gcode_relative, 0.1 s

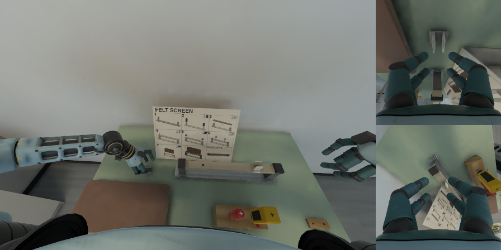R 302 -430 311, 10 14 -98, -82 57 0, 35, tips 18 -25 131, 19 26 132, -19 25 131, -19 -25 131. L 349 209 81, 1 -34 -94, 100 5 0, 36, tips 19 26 131, 19 -26 131, -19 -26 131, -19 26 131. Base. Camera 128 4 678, 63 3 -78, 5 -100 0

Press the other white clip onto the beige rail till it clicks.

T2 G91 G1 X-0.2 Y1.2 Z-9.2 A-0.2 B0.1 C0.0 S35.7
